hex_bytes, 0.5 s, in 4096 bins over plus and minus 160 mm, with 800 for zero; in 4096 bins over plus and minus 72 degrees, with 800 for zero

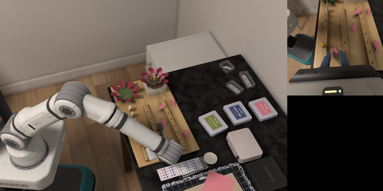R 24 1220 757, -23 79 58, 93 0 36, 29. Base. Camera 1258, -1 76 65, 100 2 0

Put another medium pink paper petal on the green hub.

80A8058C6800800800BCA800800800
